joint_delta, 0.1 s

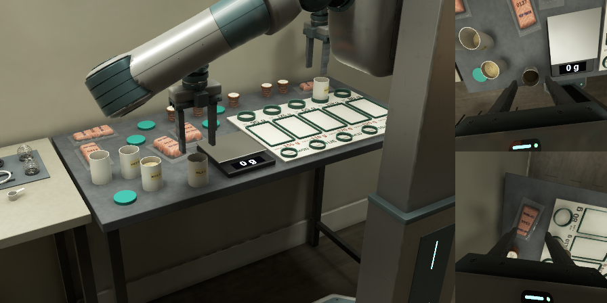R joints 71 37 -87 70 -101 76 -58, 705 -310 96, 0 1 -100, -100 -3 0, 76. L joints -4 71 -23 141 57 -89 54, 312 383 121, 0 0 -100, 0 -100 0, 76. Torso joints 895. Base. Camera -828 911 761, 78 -42 -47, -48 -88 -1

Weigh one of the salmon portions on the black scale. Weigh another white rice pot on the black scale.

R491481505449495490563500 B500500500
